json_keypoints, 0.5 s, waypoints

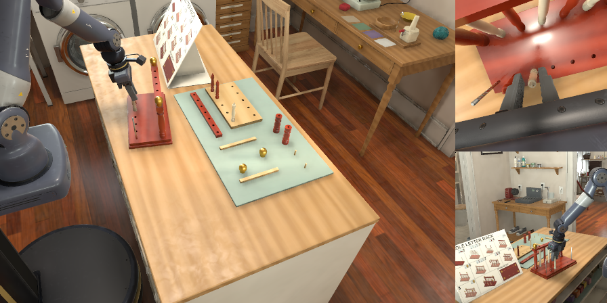R 438 227 97, 23 -5 -97, -20 -98 0, 25. Base. Camera 288 -871 891, 31 63 -71, 91 -40 4
{"arm": {"points": [410.0, 232.6, 213.1, 442.3, 248.7, 96.4, 433.5, 204.4, 96.6]}, "base": [0.0, 0.0, 0.000]}

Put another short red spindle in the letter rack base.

{"arm": {"points": [442.3, 227.7, 298.9, 474.3, 245.1, 182.3, 466.9, 200.5, 182.5]}, "base": [0.0, 0.1, 0.000]}
